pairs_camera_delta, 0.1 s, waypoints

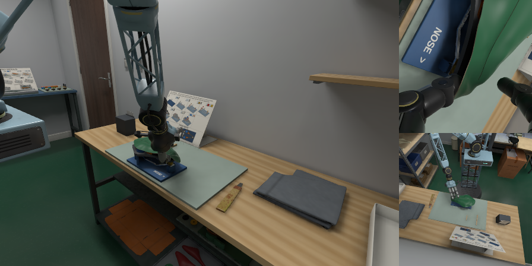R -132 88 862, 4 57 82, 14 -81 56, 47, tips 0 -15 176, 30 125 157, 0 55 178, -30 124 157. Base. Camera 514, 4 -93 -36

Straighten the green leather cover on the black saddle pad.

position x=+0 y=+0 z=+0 rotation rx=+0.5 ry=+0.2 rz=+0.0 grip=-14 thumb thumb_x=+0 thumb_y=+1 thumb_z=+0 index index_x=+0 index_y=+0 index_z=+0 middle middle_x=+0 middle_y=-12 middle_z=+1 ring ring_x=+0 ring_y=+0 ring_z=+0 | base forward=+0 left=+0 turn_left=+0.0
